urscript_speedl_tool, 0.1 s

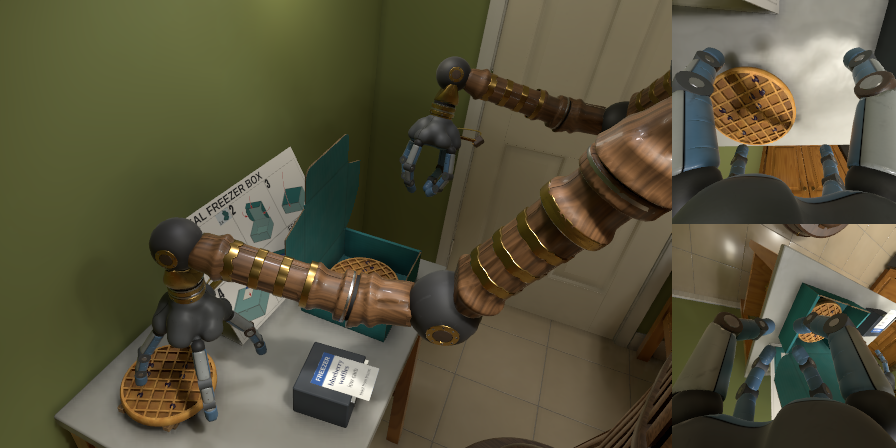R 242 647 1072, -19 93 -30, -73 -34 -60, 43, tips 0 -31 179, 32 0 179, 0 31 179, -32 0 179. L -220 756 589, 2 100 0, 94 -2 33, 195, tips 0 110 179, 110 0 179, 0 -110 179, -110 0 179. Base. Camera 1671, 2 59 81, 100 -4 0

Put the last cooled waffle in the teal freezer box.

speedl(in_tool([0.000, 0.000, 0.000, 0.00, 0.00, 0.00]), a=5) # right
rq_move(198) # right
set_thumb([0.000, 0.000, 0.000]) # right
set_index([0.000, 0.000, 0.000]) # right
set_middle([0.000, 0.000, 0.000]) # right
set_ring([0.000, 0.000, 0.000]) # right
speedl(in_tool([0.051, -0.195, 0.032, 0.00, 0.00, 0.00]), a=5) # left
rq_move(0) # left
set_thumb([0.000, 0.000, 0.000]) # left
set_index([0.000, 0.000, 0.000]) # left
set_middle([0.000, 0.000, 0.000]) # left
set_ring([0.000, 0.000, 0.000]) # left
set_base([0.000, 0.000, 0.00])
